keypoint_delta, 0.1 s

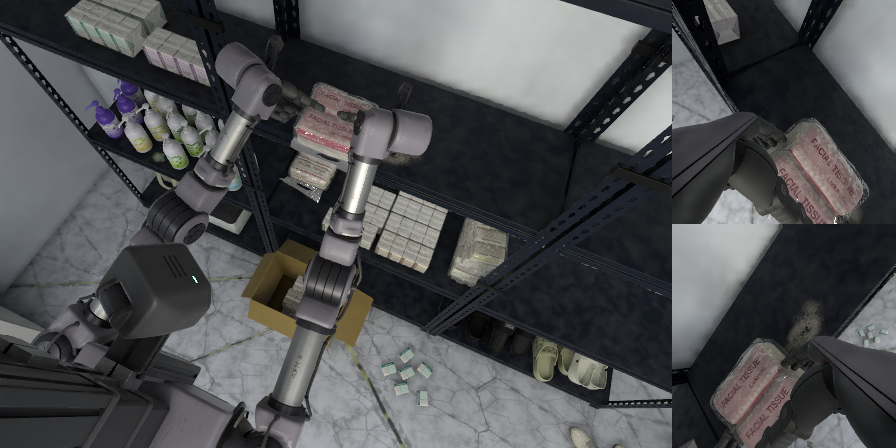R 72 729 591, -73 40 56, 58 80 18, 96, tips 15 -12 123, 25 100 126, 5 107 125, -11 40 66, -27 37 59. L -36 734 641, 83 55 -6, 43 -70 -58, 96, tips 15 12 123, 25 -101 126, 5 -106 125, -11 -40 66, -27 -38 59. Base. Camera 2152, 3 91 42, 100 -3 0

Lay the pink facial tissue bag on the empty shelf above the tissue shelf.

R498500502504506500490490498t500500500i500496501m500493501r500500501l500500500 L503500500495505502506492491t500500500i499509502m500503501l500500500 B549500499
